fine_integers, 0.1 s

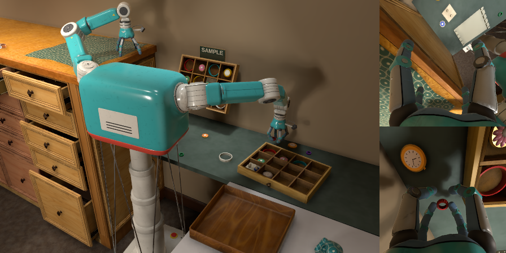R 496 -530 49, 0 0 -100, -44 90 1, 36, tips 0 -24 123, 24 0 123, 0 25 124, -26 0 124. L 386 289 461, 0 0 -100, 0 -100 0, 126, tips 0 73 123, 73 0 123, 0 -73 123, -73 0 123. Base. Camera -1083 -797 1021, 78 38 -50, 43 -90 -2
49621,-53006,4898,7095,-30583,-87,3572,0,-2406,12315,2398,0,12279,0,2506,12384,-2626,0,12362,38614,28914,46103,31408,13,-34,12610,0,7273,12311,7280,0,12308,0,-7278,12309,-7280,0,12308,0,0,0

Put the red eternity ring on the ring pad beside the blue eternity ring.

46261,-52419,7130,7117,-30572,-109,3233,0,-2429,12323,2432,0,12290,0,2060,12236,-2219,0,12271,38586,28917,46099,31407,13,-13,12610,0,7273,12311,7280,0,12308,0,-7278,12309,-7280,0,12308,0,-1,-2
